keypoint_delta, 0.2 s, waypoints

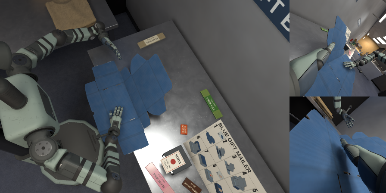R -121 1317 399, 5 92 38, 13 -38 92, 16, tips 47 87 62, 23 113 89, 3 118 96, -14 116 87. L -180 1142 741, -22 0 -97, -95 -23 22, 22, tips 47 -87 62, 22 -118 84, 4 -126 89, -14 -121 82. Base. Camera 2097, 4 92 39, 100 -4 0

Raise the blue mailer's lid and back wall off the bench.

R461500467500500507500493514t500500500i500506494m500506495r500505495 L484478483465583530472570516t499500501i500498497m500497496r500500500 B500500500
